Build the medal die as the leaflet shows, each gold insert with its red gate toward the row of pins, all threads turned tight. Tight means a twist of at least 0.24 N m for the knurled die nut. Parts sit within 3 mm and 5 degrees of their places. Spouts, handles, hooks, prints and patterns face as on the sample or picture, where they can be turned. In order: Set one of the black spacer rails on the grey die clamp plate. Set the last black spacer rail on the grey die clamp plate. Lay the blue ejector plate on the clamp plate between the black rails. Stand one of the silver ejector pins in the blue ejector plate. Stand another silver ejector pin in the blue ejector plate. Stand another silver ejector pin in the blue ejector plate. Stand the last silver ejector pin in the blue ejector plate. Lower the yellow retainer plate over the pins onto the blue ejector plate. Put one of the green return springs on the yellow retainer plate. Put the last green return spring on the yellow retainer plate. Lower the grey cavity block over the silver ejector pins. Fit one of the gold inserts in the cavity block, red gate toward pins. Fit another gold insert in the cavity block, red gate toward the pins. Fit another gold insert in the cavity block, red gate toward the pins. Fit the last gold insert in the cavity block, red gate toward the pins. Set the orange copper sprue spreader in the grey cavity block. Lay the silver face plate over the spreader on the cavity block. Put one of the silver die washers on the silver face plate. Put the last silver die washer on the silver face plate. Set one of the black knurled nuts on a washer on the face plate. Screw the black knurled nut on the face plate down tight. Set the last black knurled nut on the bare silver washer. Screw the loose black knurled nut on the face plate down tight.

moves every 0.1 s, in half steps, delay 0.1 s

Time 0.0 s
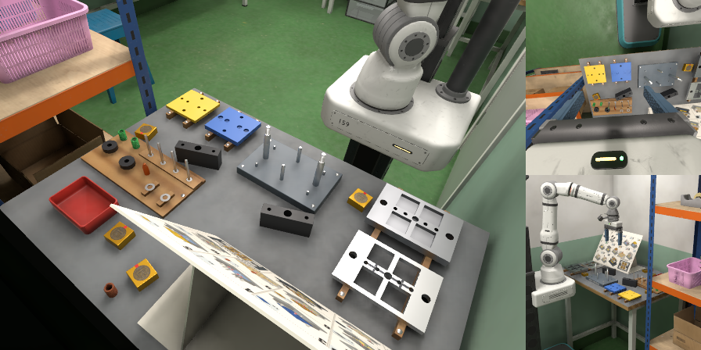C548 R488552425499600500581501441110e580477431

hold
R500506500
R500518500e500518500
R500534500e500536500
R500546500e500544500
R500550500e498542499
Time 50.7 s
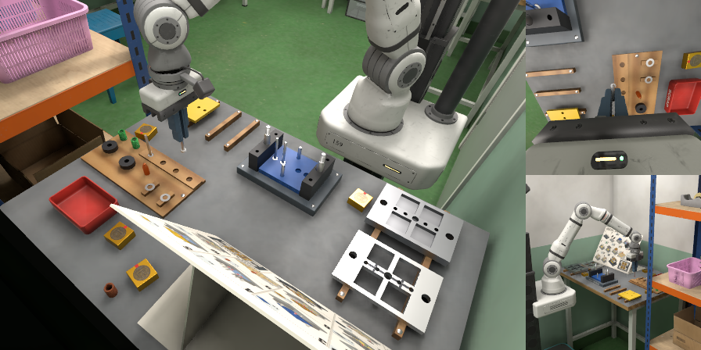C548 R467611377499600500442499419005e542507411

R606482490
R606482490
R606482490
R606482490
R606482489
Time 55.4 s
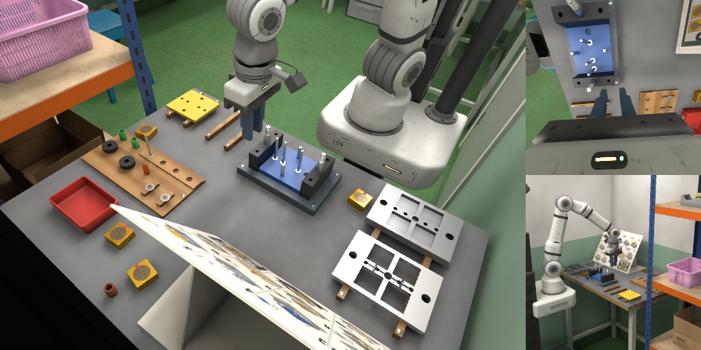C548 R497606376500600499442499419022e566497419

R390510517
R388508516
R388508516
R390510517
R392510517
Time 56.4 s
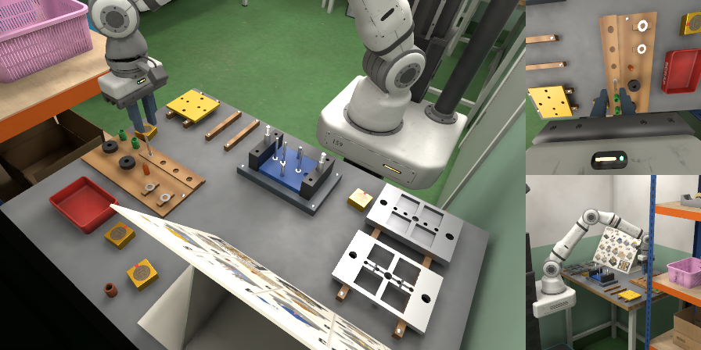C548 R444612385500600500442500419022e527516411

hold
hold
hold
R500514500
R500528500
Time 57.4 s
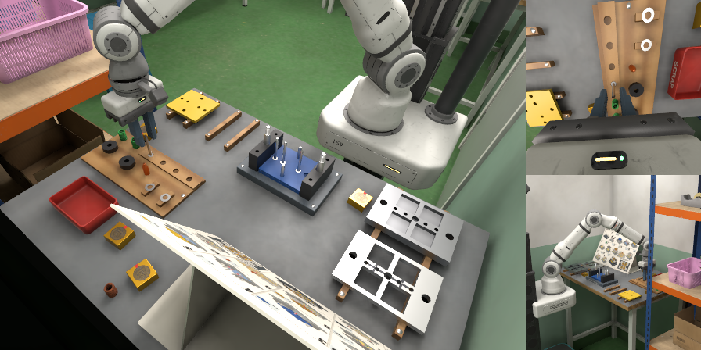C548 R443622385499600500442499419022e522520410

hold
hold
R500498500500500500478
hold
hold
hold
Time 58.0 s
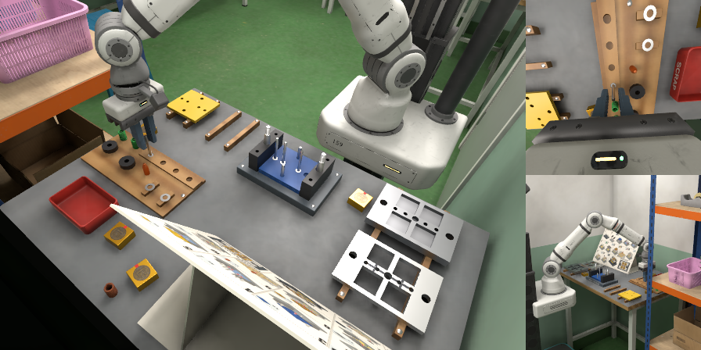C548 R443624385499600500442499419013e522520410

hold
hold
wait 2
R502484501
R504468499
R515464498
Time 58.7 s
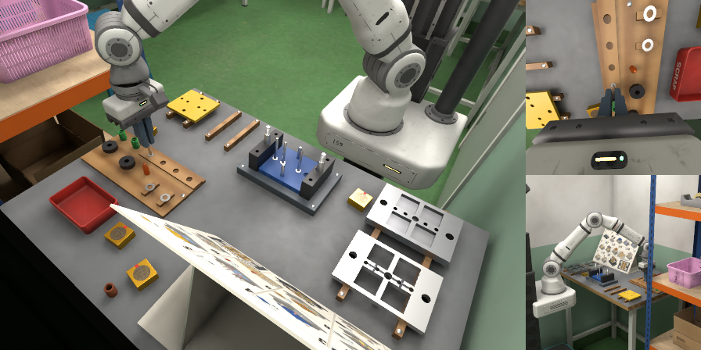C548 R443623385499600500442500419005e522520410

R530468495
R554472489
R578472485
R593472483
R598472482
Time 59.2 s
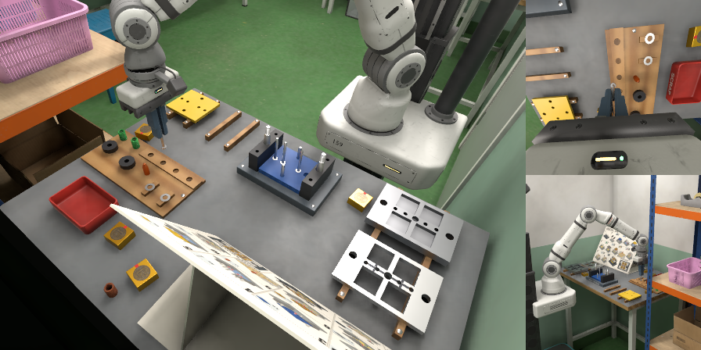C548 R455614382499600500442499419005e533512411

R600470481
R600470481
R602470481
R602470483
R602470483
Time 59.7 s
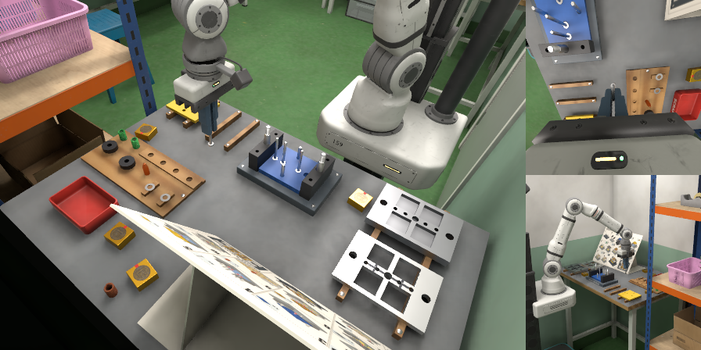C548 R482606377499600500442499419005e554501415

R600470481
R600470481
R600470481
R602474481
R600482481
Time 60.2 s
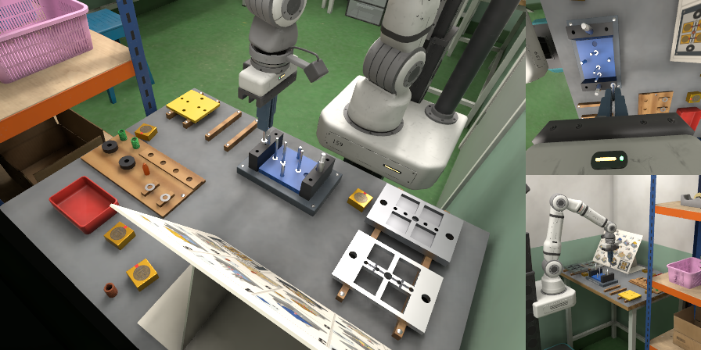C548 R509598372499600500442499419005e575495423

R587506483
R568534487
R542566490
R520582495
R505570497
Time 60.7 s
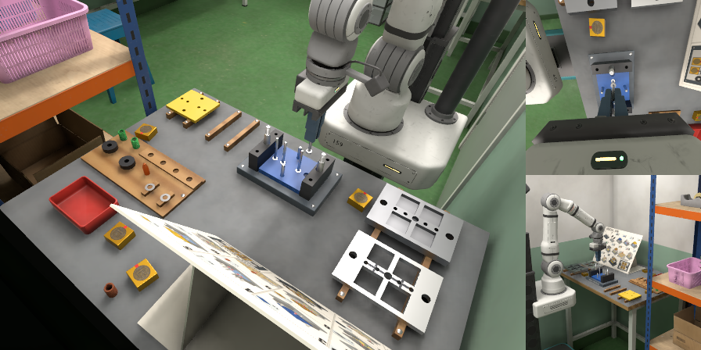C548 R530604368499600500442499419005e582494427

R500546500
R500524500
R500510500
R500504500
hold
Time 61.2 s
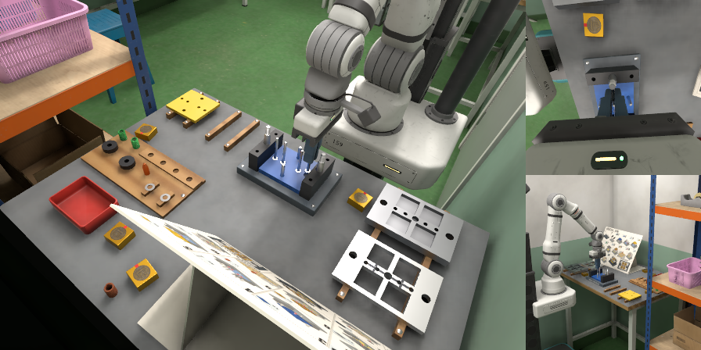C548 R531616368500600499442499419005e577495421

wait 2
R500500500
R500504500
R500508500
R500510500
R500510500
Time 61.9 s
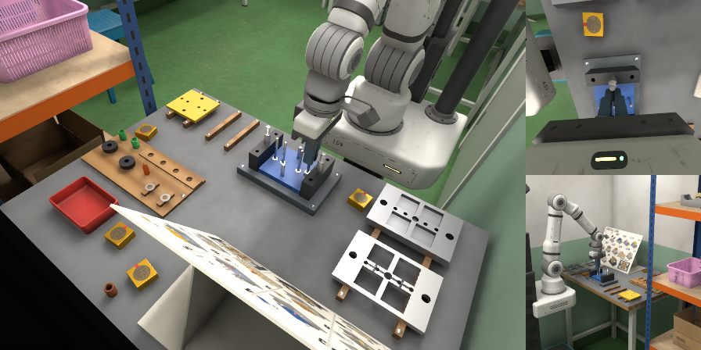C548 R531617368500600499442499419005e576495420

R500510500
R500508500
hold
hold
hold
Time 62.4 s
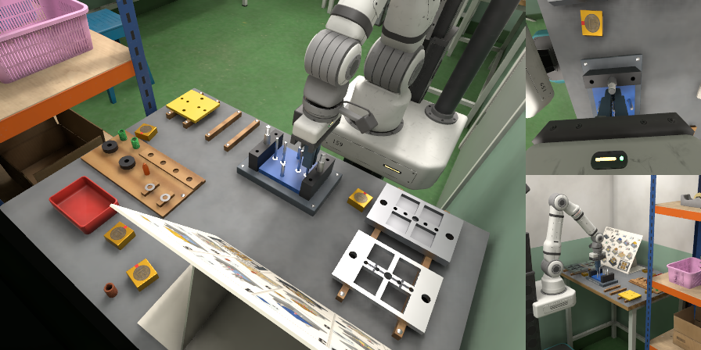C548 R531619368500600499442499419005e575496419

hold
R500500500500500500510
hold
hold
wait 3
R500478500
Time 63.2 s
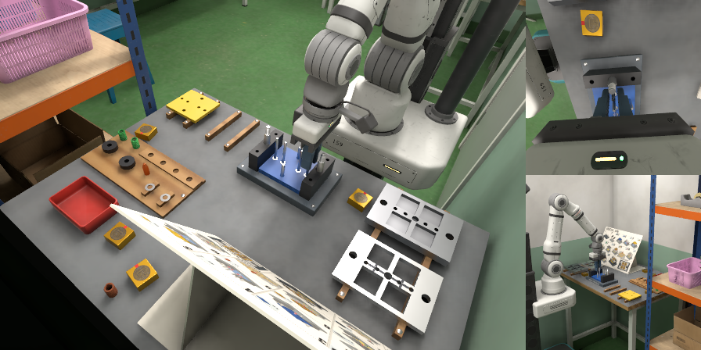C548 R531619368500600499442499419015e575496419

R499454502
R497436505
R489432512500500500540
R470444527500500500540
R451462543500500500540
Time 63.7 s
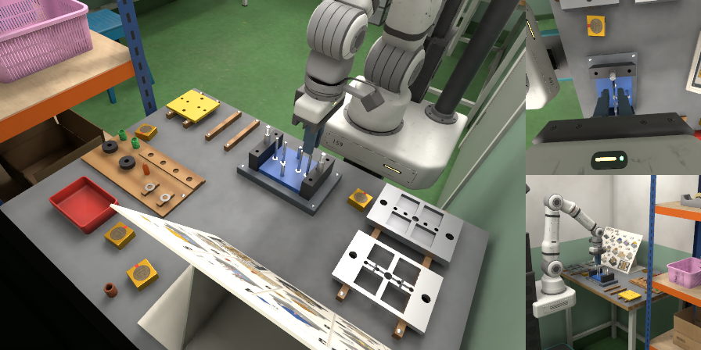C548 R529607369499600499442499419015e581494426

R435488557500500500540
R425506567500500500540
R422514570502500501540
R421514572502500501540
R421514572502500501540
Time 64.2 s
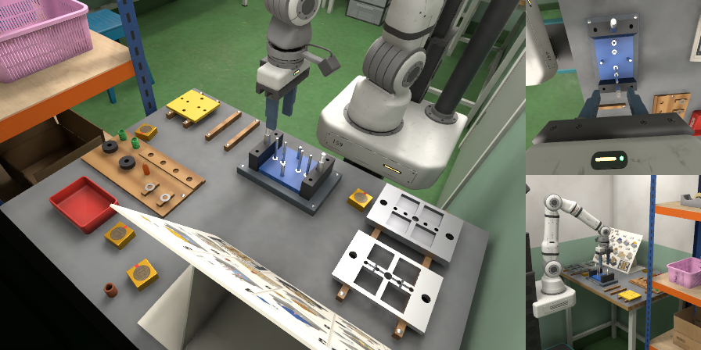C548 R512603385500600499442499419053e579494427

R421514572501500502540
R420514570501500502539
R422514570
R419516572
R419516572
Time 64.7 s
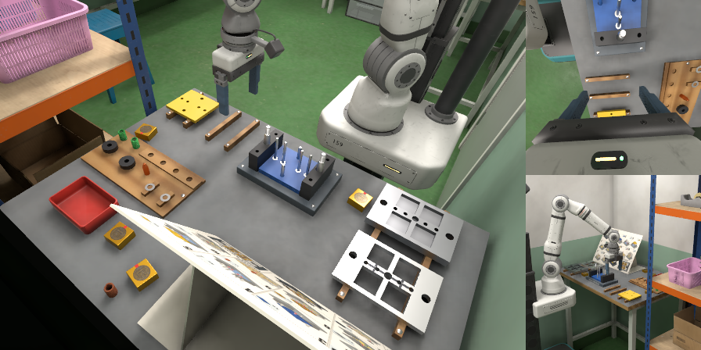C548 R491607404500600499442499419098e566496426

R422514570
R422514570
R427518566
R433522559
R449532546
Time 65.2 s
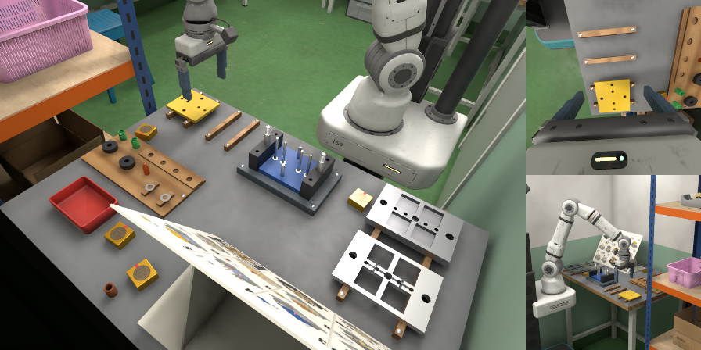C548 R470611423500600499442499419110e549501429

R465542532
R479546515
R492540506
R499524502
R500508500
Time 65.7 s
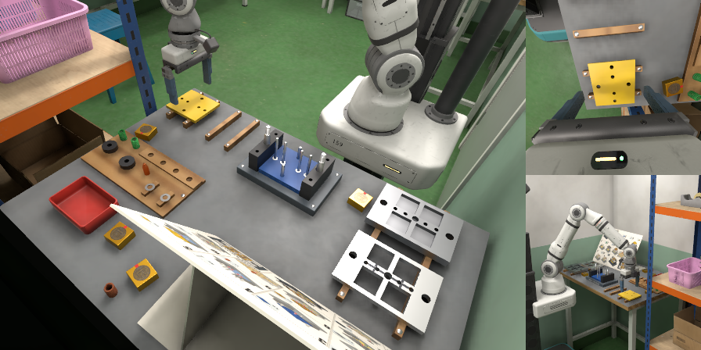C548 R462621431499600500442500419110e537507431

hold
hold
R500518500
R500538500
R500542500
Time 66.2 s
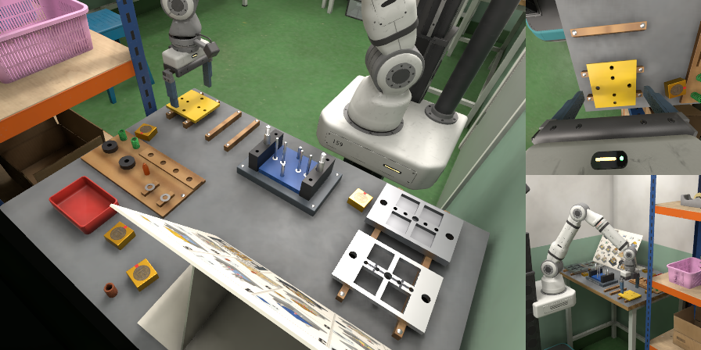C548 R462624431499600500442499419110e536508431

R500532500
R500518500
hold
R500500500
R500500500500500500460
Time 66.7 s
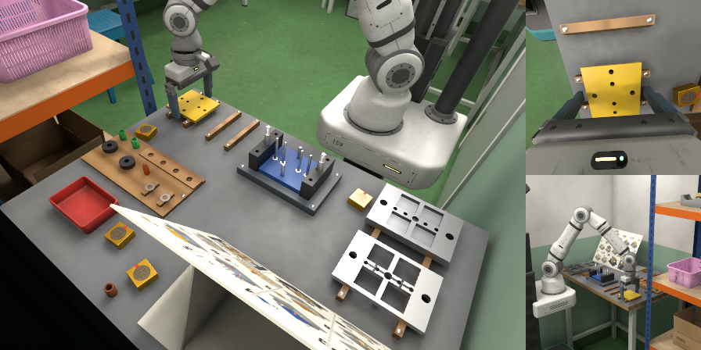C548 R461631431499600500442500419110e532510431

R500500500500500500460
R500500500500500500460
R500500500500500500460
R500500500500500500490
R500500500500500500490
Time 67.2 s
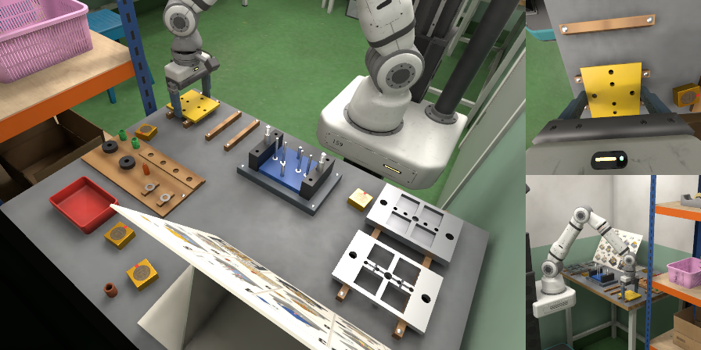C548 R461631431499600500442499419096e531510431

R500500500500500500490
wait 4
R502480499
R503462497
R508448494
R513444489
R522448481
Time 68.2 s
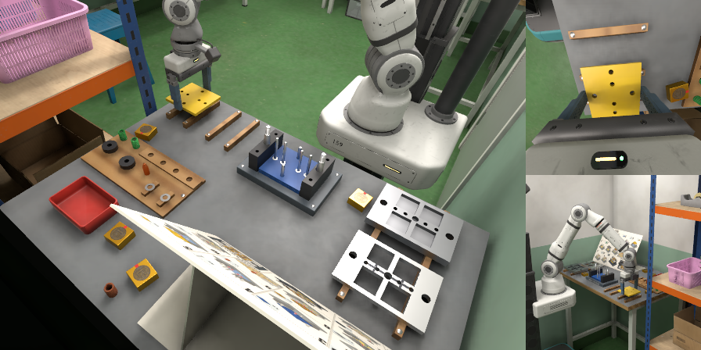C548 R463624430499600500442500419096e536508431

R530458473
R544464458
R560466445
R571468436
R574468432
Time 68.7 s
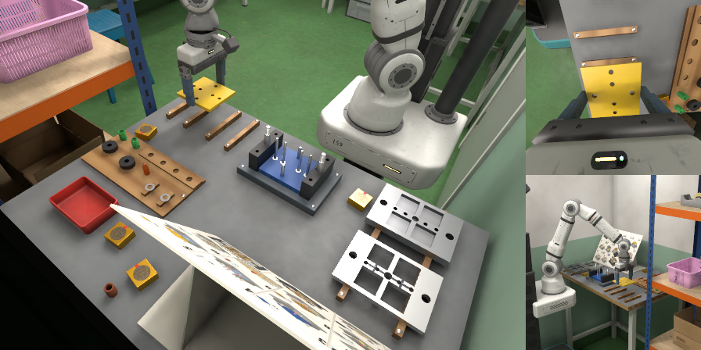C548 R474614419499600500442499419096e549501428

R574468432
R576468431
R574468430
R574468430
R576468431
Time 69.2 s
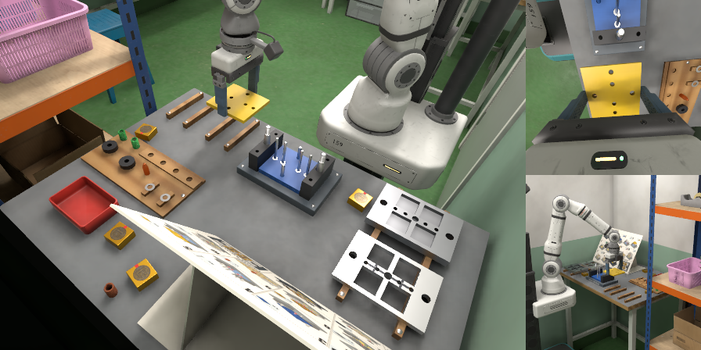C548 R494606400499600500442499419096e567496425

R576470431
R574470430
R572472432
R563484440
R552502452
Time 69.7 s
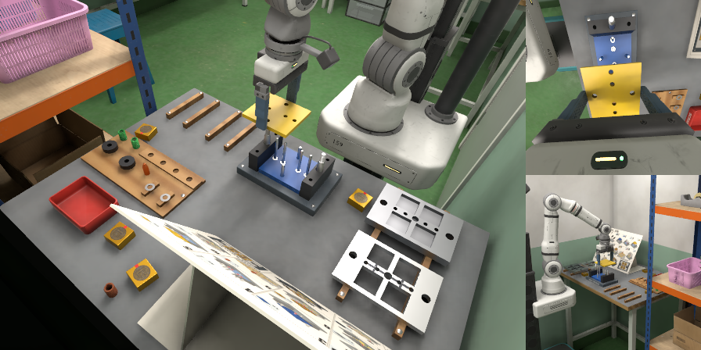C548 R514599381499600500442499419096e581494428

R538526465
R525542476
R512542487
R505534495
R502520499
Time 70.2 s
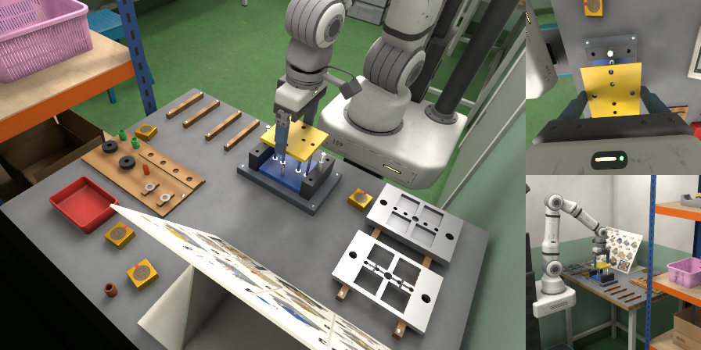C548 R522608374499600500442499419096e579494425

R500508500
hold
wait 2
R500498500
R500502500
R500506500
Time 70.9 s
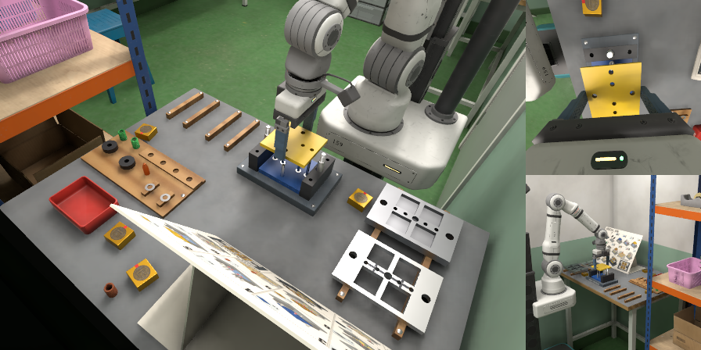C548 R522611374499600499442499419096e577495424

R500506500
R502506501
R502508501
R500508500
R500506500
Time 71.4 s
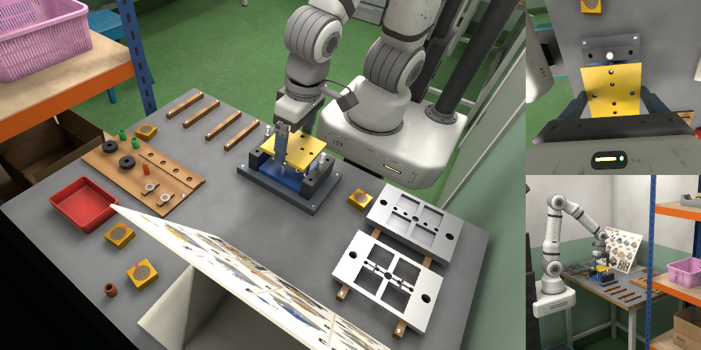C548 R522614374499600499442499419096e576495422

R499506502
R501506502
R500508500
R500506500
R500506500
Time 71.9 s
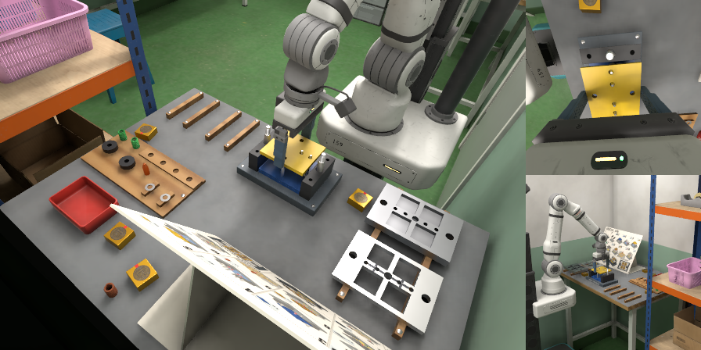C548 R522617374499600500442499419096e574495421

R500506500
R500508500
R500508500
R502506501
R500494500
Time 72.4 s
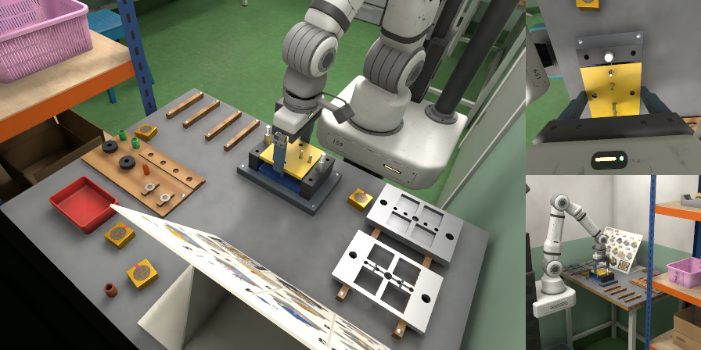C548 R522619374499600499442499419096e572496419

hold
hold
hold
hold
hold
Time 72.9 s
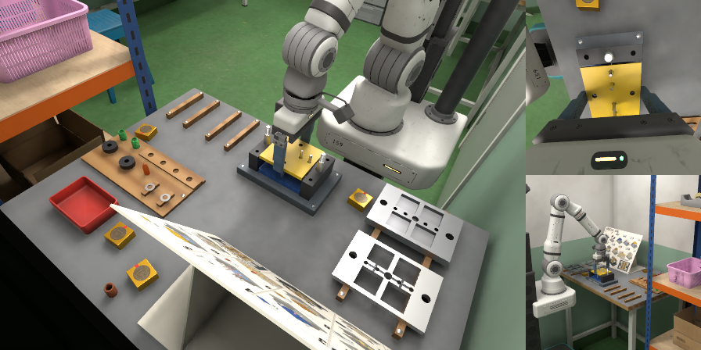C548 R522619374499600500442499419096e572496419

hold
R500502500
R501506502
R501508502
R500506500
R500506500
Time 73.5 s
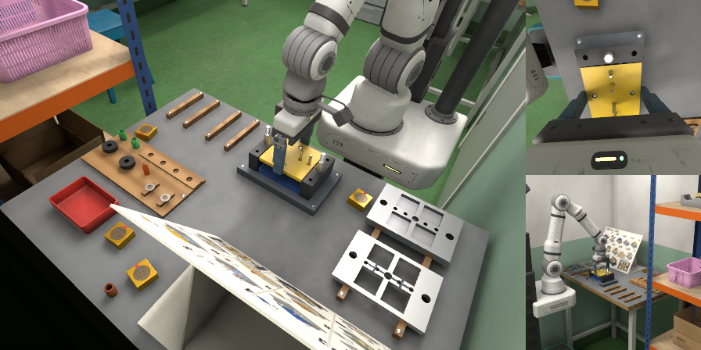C548 R522621374499600499442499419096e572496419

R500506500
R501506502
R501506502
R500506500
R500508500
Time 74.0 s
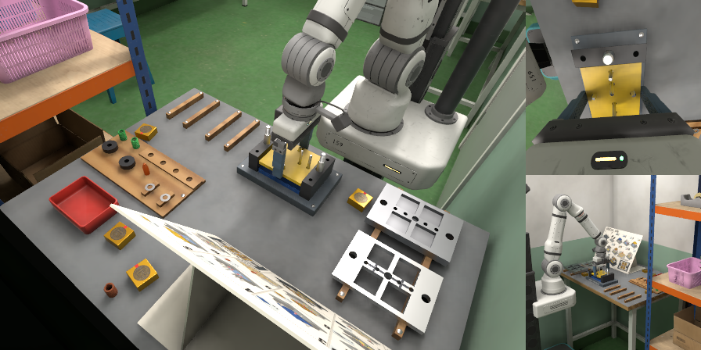C548 R522624374499600499442499419096e570496417

R500508500
R501506502
R501506502
R500504500
hold
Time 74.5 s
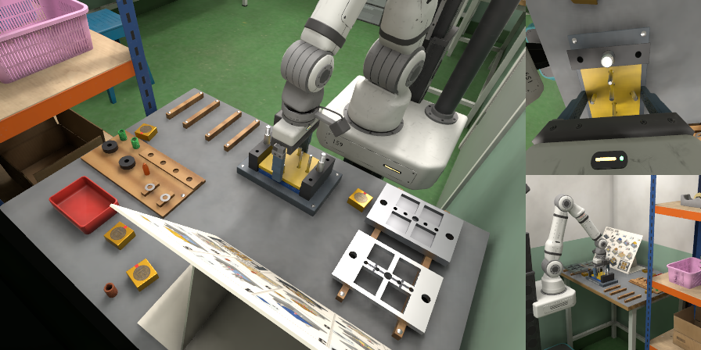C548 R522627374499600499442499419096e568497415

hold
R499500502500500500510
hold
hold
R502500501
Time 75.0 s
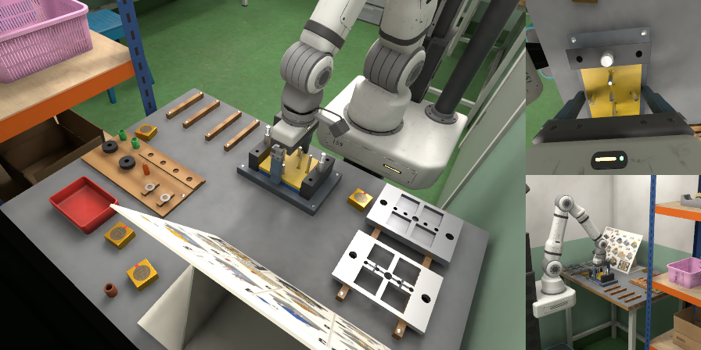C548 R522627374499600499442499419106e567497415

hold
hold
R500478500
R500452500500500500460
R498424501500500500460
R489408501500500500460
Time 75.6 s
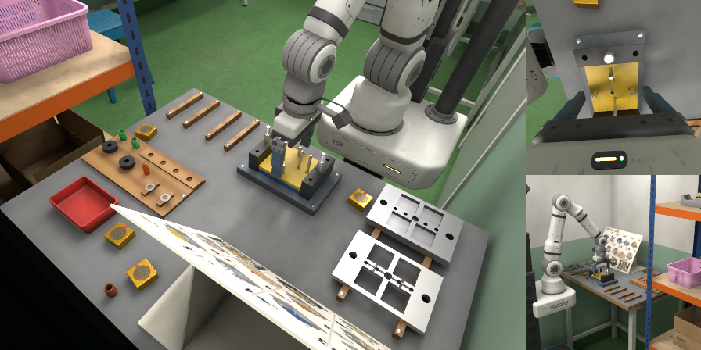C548 R522620374499600499442499419106e571496418

R467416506
R443438512501500498460
R417472516501500498460
R400500517500500500460
R394516520502500501462
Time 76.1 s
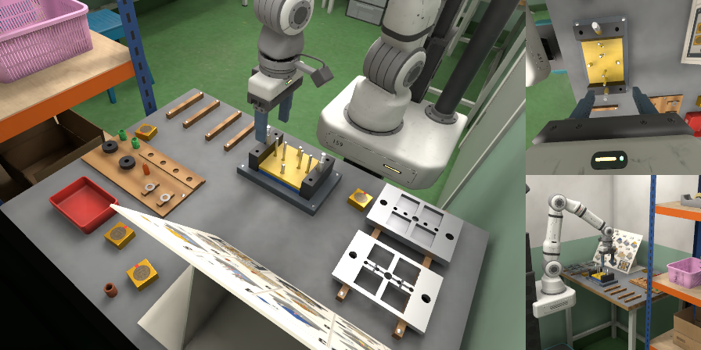C548 R508604377500600499442499419065e574495423

R393522522
R395522522
R395522520499500502500
R394522520
R394524520
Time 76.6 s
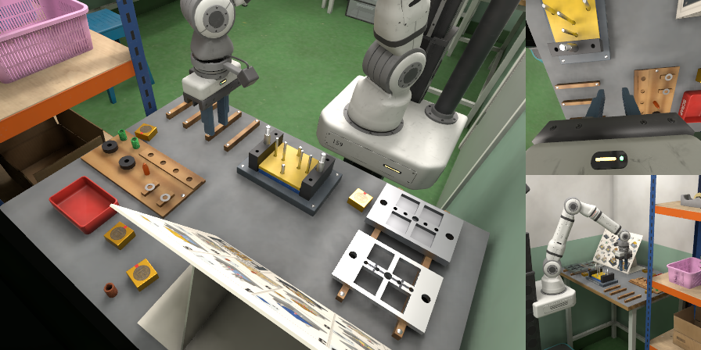C548 R479610383500600500442500419031e554501416

R393524522
R395522520
R395522520
R395522520
R400520519
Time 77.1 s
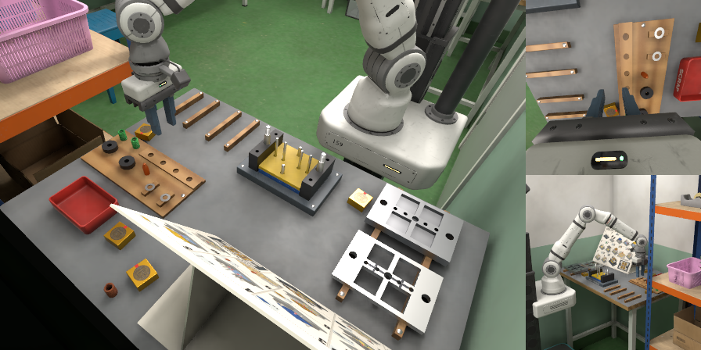C548 R450616389500600500442500419031e532512413

R411520518
R437522512
R465524505
R487516501
hold
